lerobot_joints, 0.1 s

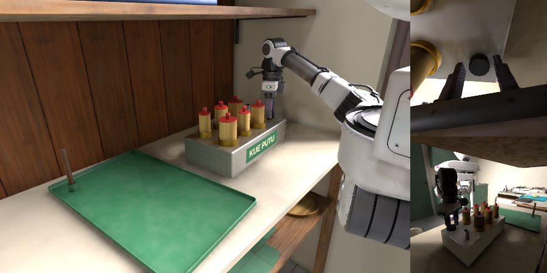R joints 64 89 -64 62 76 -112 143, 756 -378 116, -1 0 -100, 52 -86 0, 45. Torso joints 528. Base. Camera 154 345 420, 75 -53 -40, -59 -81 -3
{"j1.pos": 64.3, "j2.pos": 88.6, "j3.pos": -64.4, "j4.pos": 61.8, "j5.pos": 75.7, "j6.pos": -112.1, "j7.pos": 143.2, "grip.pos": 41, "t1.pos": 527.7, "forward.pos": 0.0, "left.pos": 0.0, "turn_left.pos": 0.0}

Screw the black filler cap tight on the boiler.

{"j1.pos": 65.6, "j2.pos": 90.5, "j3.pos": -68.1, "j4.pos": 62.4, "j5.pos": 79.8, "j6.pos": -109.4, "j7.pos": 141.5, "grip.pos": 41, "t1.pos": 527.6, "forward.pos": 0.0, "left.pos": 0.0, "turn_left.pos": 0.0}
